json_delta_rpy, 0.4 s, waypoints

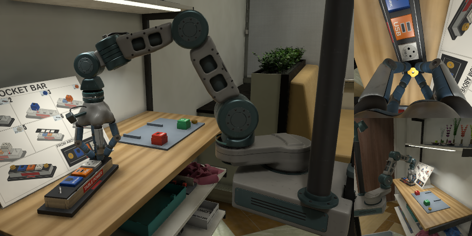R 517 334 63, 0 0 -100, 84 -54 0, 21, tips 0 -20 156, 20 0 157, 0 20 157, -20 0 156. Base. Camera -159 871 392, 56 -78 -26, -82 -58 -2

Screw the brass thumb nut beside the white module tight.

{"arm": {"position": {"x": 0.3, "y": 0.2, "z": 0.8}, "rotation": {"roll": 0.2, "pitch": -0.2, "yaw": -54.2}, "grip": 0.03, "thumb": {"thumb_x": 0.0, "thumb_y": 9.0, "thumb_z": -4.1}, "index": {"index_x": -15.0, "index_y": 0.0, "index_z": -8.0}, "middle": {"middle_x": 0.0, "middle_y": -15.0, "middle_z": -8.0}, "ring": {"ring_x": 13.0, "ring_y": 0.0, "ring_z": -7.0}}, "base": {"forward": 0.2, "left": 0.0, "turn_left": 0.0}}
